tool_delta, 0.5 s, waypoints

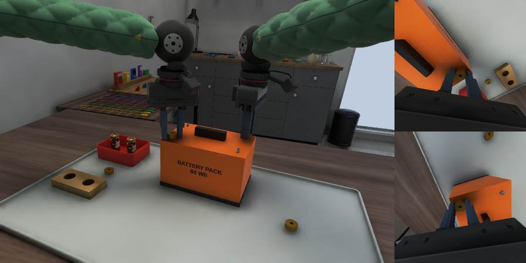R 138 238 591, 0 100 0, -44 0 -90, 23. L -49 239 565, 0 100 0, -95 0 -30, 27. Camera 389, 2 38 92, 100 -5 0

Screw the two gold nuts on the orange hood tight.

R502500501500500445510 L501499500499501444507
